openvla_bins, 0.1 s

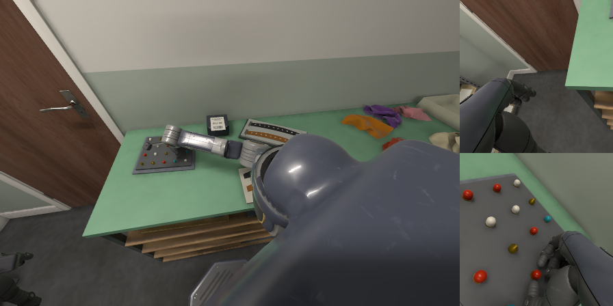R -266 3 780, 0 66 75, -40 -69 61, 12, tips 17 28 106, 17 66 108, 6 43 74, -10 40 66, -21 39 60. L -454 284 345, 0 67 75, 76 48 -43, 96, tips 15 12 123, 21 -106 124, 4 -106 125, -13 -107 122, -28 -104 102. Base. Head -50 48. Camera 598, 0 -67 -75

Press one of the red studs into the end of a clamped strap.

128 128 127 128 128 128 21 128 129 127 128 126 127 128 128 127 128 127 127 127 128 127 128 128 128 128 128 128 255 128 128 128 128 128 128 128 128 128 128 128 128 128 128 128 128 128 128 128 128
